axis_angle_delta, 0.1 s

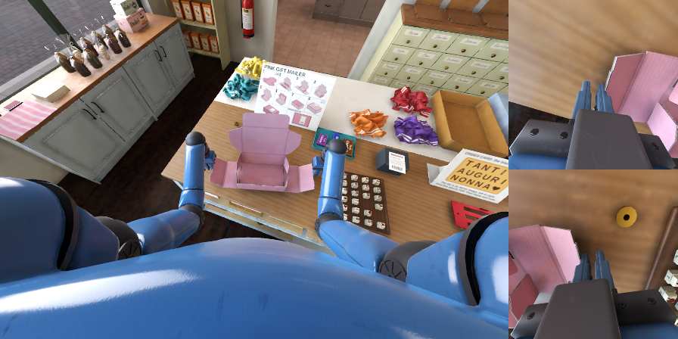R 526 -287 45, 1 5 -100, 0 -100 -5, 11. L 525 269 44, 0 -5 -100, 0 -100 5, 12. Base. Camera 94 5 828, 48 3 -88, 7 -100 0

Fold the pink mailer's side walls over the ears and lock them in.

right position: 0.0 1.9 0.7; rotation: 0.62 0.56 0.55 0.6; gripper: 1.3
left position: 0.0 -1.8 0.9; rotation: -0.96 0.17 0.23 0.3; gripper: 1.3
base: 0.0 0.0 0.0
